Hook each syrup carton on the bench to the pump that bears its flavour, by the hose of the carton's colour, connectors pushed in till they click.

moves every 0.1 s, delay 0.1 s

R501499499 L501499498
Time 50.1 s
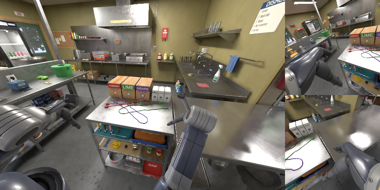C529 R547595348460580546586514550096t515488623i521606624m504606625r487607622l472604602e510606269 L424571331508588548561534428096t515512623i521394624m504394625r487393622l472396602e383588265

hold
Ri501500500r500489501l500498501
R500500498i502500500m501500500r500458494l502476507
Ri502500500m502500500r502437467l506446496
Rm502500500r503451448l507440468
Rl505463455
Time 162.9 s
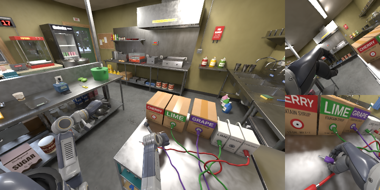C529 R530654360490594533591495542020t515529624i524563626m506563625r490540566l478539559e502611252 L443595373534571562467571437029t515475625i524431626m507431625r490460566l478461559e435635280

Rt500503500i500494500m500495500
Rt501500500i500499500m500499500
Rt501513496i499494497m500495497r500500498l501501499
Rt502525491i498489495m500490494r500500497l501501497
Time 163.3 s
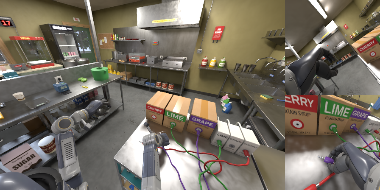C529 R530655360490594533591495542018t515528624i524561626m506561626r490540566l478539559e502611253 L443595373534571562467571437029t515475625i524431626m507431625r490460566l478461559e435635280

Rt503532486i497484493m499486492r500500497
R501499498m499486493r500500497l501500498
Ri497484494m499486493r500500497l500500498
Rr500500497l500500498
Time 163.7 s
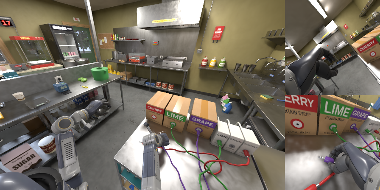C529 R530655360490594533591495542013t515532623i524560625m506560624r490540562l479540556e502611252 L443595373534571562467571437029t515475625i524431626m507431625r490460566l478461559e435635280

Rr500500497l500500498
Rm500485493r500501497l500501498
hold
Rt504529488i496483493r500501498l500501498
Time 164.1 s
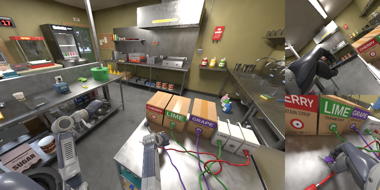C529 R530655360490594533591495542013t515532623i525560625m507561625r490541558l478541553e502611252 L443595373534571562467571437029t515475625i524431626m507431625r490460566l478461559e435635280

hold
Rt503522492i497487495m498488495r500501498l500501498
Rt502520493i498488496m498489495
Rr499501499
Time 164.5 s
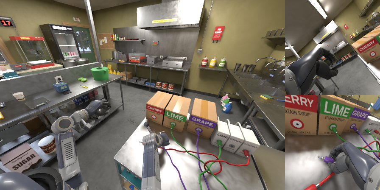C529 R530655360490594533591495542014t515532623i524561625m506560625r490542556l478542551e502611252 L443595373534571562467571437029t515475625i524431626m507431625r490460566l478461559e435635280

Rr499502499
hold
R501498499
R506490497500503501500
R512479494500505502500
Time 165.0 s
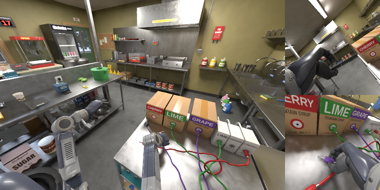C529 R531653359490594534592495540014t515531623i524560625m505560625r490543555l478542551e501610253 L443595373534571562467571437029t515475625i524431626m507431625r490460566l478461559e435635280

R520467489501508504500
R527458484501511506500e489482504
R531457478501512506500e488480504
R534461473500511505500t503524491i497486495m500489495
